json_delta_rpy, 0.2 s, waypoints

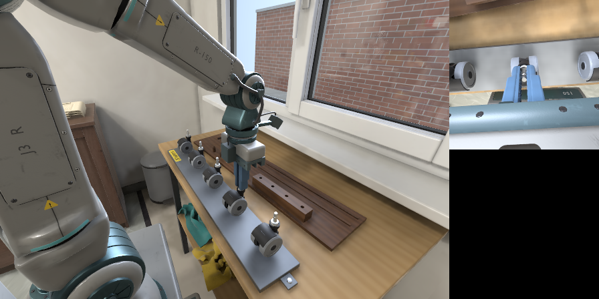R 367 88 97, 0 0 -100, 6 -100 0, 7. Camera 161 -264 407, 37 80 -47, 90 -43 -3

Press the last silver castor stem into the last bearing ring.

{"arm": {"position": {"x": -1.5, "y": -0.5, "z": -5.3}, "rotation": {"roll": 0.0, "pitch": 0.4, "yaw": 0.0}, "grip": 0.00}}
